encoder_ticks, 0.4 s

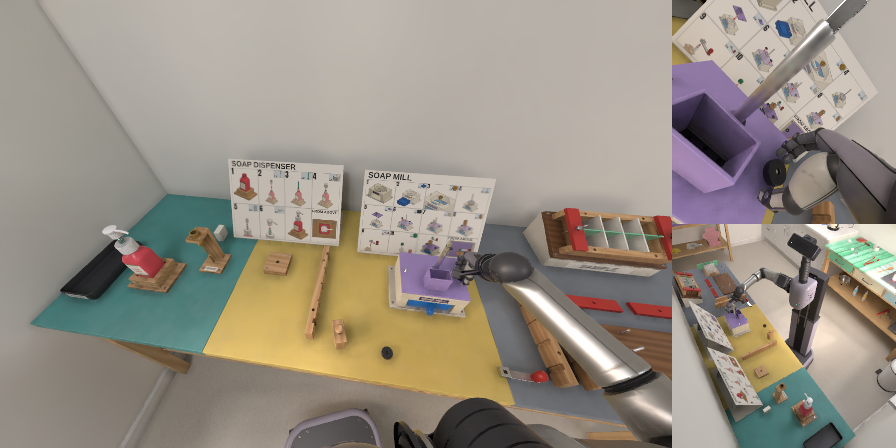R joints 129 114 45 115 -129 -60 40, 394 -442 115, -1 1 -100, 90 -44 -1, 41, tips 12 12 104, 20 65 105, 5 66 105, -8 34 55. Torso joints 827. Base. Head -12 46. Camera 129 -19 681, 68 -14 -72, -20 -98 0
3516,3341,2565,3362,580,1367,2503,41,12,12,104,20,65,105,5,66,105,-8,34,55,827,0,0,2048,1916,2569

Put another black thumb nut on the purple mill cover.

3518,3343,2619,3376,618,1320,2475,42,12,12,104,20,67,105,6,67,105,-8,34,55,827,0,0,2048,1917,2569
